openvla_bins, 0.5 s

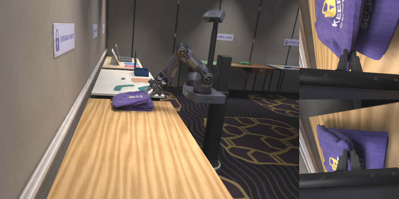R -32 -82 2383, -73 67 12, 67 68 31, 6. L -5 -21 2177, -74 67 12, 67 68 30, 7. Base. Camera 718, 8 -96 -28

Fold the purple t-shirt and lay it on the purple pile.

149 155 139 129 131 118 10 148 156 139 129 131 119 15 128 128 128
